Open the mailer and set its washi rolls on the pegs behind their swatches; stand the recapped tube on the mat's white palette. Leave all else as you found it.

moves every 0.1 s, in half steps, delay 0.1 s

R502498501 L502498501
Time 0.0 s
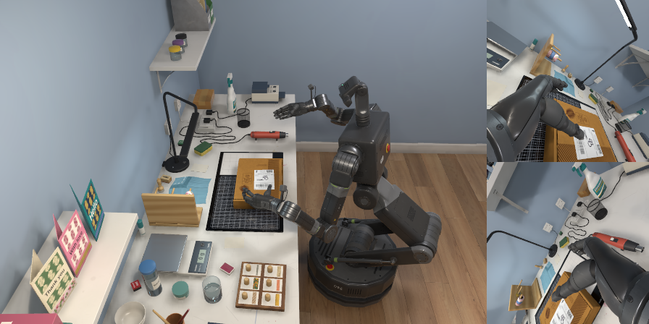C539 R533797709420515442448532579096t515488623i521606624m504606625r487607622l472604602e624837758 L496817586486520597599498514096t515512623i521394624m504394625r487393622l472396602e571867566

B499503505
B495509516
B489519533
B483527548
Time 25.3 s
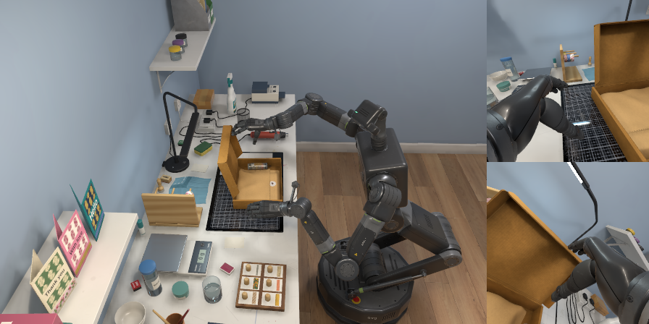C539 R483795655450584521414449499096t515488623i521606624m504606625r487607622l472604602e573783709 L500831568470576557595530509096t515512623i521394624m504394625r487393622l472396602e582855505

R530576542515506463500 L510506457508510482500
R528574543515506463500 L508504456508510484500
R528576543514506465500 L507504456508512484500
R528576543514506465500 L507504456508512484500
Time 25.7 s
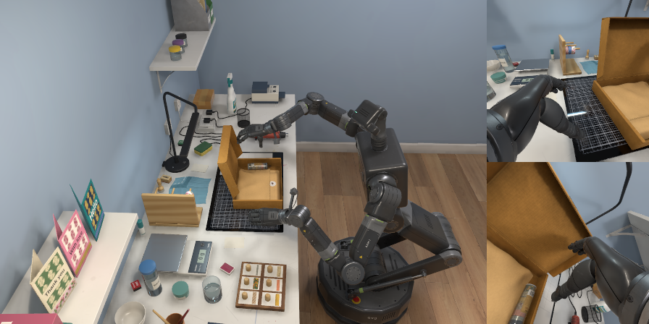C539 R490811664473591531404472498096t515488623i521606624m504606625r487607622l472604602e575784711 L502833560484576563598518504096t515512623i521394624m504394625r487393622l472396602e585851497

R530578544514506465500 L507504456508512482500
R527584539513506468500e498514499 L506506458508510484500
R525590534511504472500 L504506457508510484500
R516588522508502482500 L504504463507510485500
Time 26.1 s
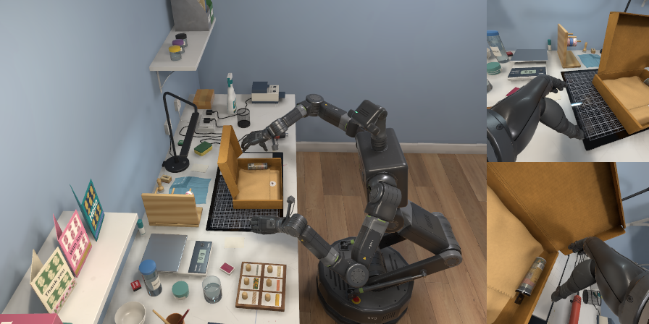C539 R496827672495591540400494501096t515488623i521606624m504606625r487607622l472604602e576787712 L503834551497573568600507497096t515512623i521394624m504394625r487393622l472396602e587848492

R508576509 L504502470506508487500
R502546501 L504500482
hold
L502498501
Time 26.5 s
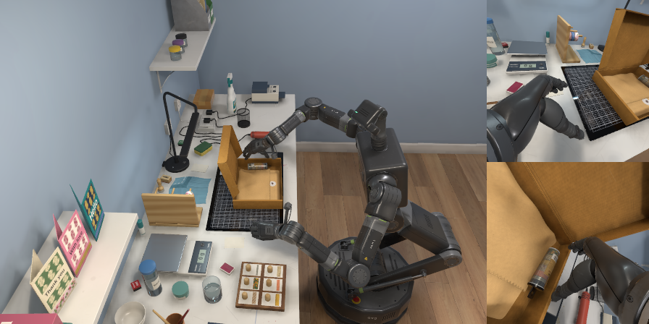C539 R497840674501591543400500501096t515488623i521606624m504606625r487607622l472604602e575792712 L504835546506570571600500492096t515512623i521394624m504394625r487393622l472396602e587846490

R502496501
hold
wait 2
L501496503
R501496503
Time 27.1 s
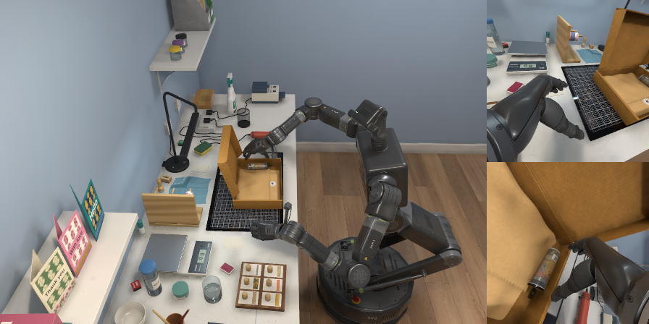C539 R497840674500591542400500501096t515488623i521606624m504606625r487607622l472604602e575792712 L504835546505571571600500492096t515512623i521394624m504394625r487393622l472396602e587846490

hold
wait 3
Ri499500500m500490500r500497501
Ri497500500m500466493r500476499l501488505
Ri495500500m501445471r501442481l504457504
